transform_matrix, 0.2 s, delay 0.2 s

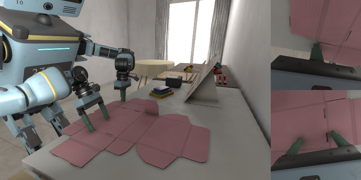R 477 -76 18, 45 3 -89, 6 -100 0, 99. L 427 202 14, 0 1 -100, -3 -100 -1, 0. Base. Camera 865 -517 331, -43 86 -30, 90 44 0
right matrix: 0.891 0.065 0.450 0.477 0.057 -0.998 0.030 -0.076 0.451 -0.001 -0.893 0.018; gripper: 0.099
left matrix: 0.999 -0.033 -0.004 0.427 -0.033 -0.999 0.007 0.202 -0.005 -0.007 -1.000 0.014; gripper: 0.000
base: 0.000 0.000 0.000

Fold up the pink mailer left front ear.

right matrix: 0.900 0.073 0.430 0.474 0.063 -0.997 0.038 -0.077 0.432 -0.007 -0.902 0.006
left matrix: 0.999 -0.035 -0.003 0.427 -0.035 -0.999 0.002 0.194 -0.003 -0.002 -1.000 0.036
base: 0.000 0.000 -0.001
